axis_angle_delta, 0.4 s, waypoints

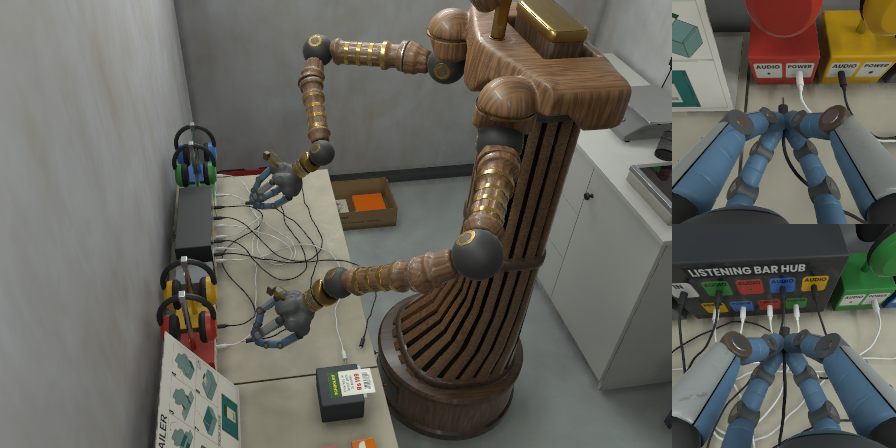R 740 -88 167, 78 -5 -62, -48 -68 -55, 7, tips 0 -13 180, 12 0 180, 1 14 180, -13 -1 180. L 764 441 101, 78 -1 -62, 43 -71 55, 5, tips 0 12 177, 9 0 177, 3 -12 178, -12 3 179. Base. Camera 723 1539 1381, -12 -76 -63, -99 15 1

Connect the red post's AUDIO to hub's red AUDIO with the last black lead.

right position: 6.0 4.7 -3.5; rotation: 0.04 -0.61 0.79 3.8; gripper: 0.1; thumb: 0.0 0.0 -0.1; index: -0.1 0.0 0.0; middle: -0.6 -1.1 -0.6; ring: 1.0 0.6 -0.5
left position: 3.9 2.4 -3.3; rotation: 0.07 -0.95 0.32 2.7; gripper: 0.0; thumb: 0.0 -0.7 -0.4; index: -1.2 0.0 -0.7; middle: -0.3 1.4 -0.8; ring: 1.6 -0.2 -0.9
base: 0.0 0.0 0.0
